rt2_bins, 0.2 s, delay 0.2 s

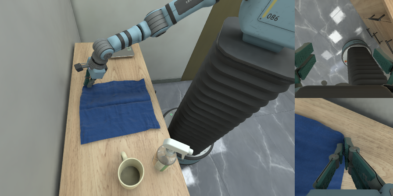R 381 -615 829, 15 -37 -92, -55 -80 23, 2. L 552 212 1004, 0 0 -100, 0 -100 0, 120. Camera 716 -206 1374, -59 -18 -79, -44 89 13

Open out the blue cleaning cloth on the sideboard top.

0 125 124 132 131 125 119 232 128 128 128 128 128 128 0
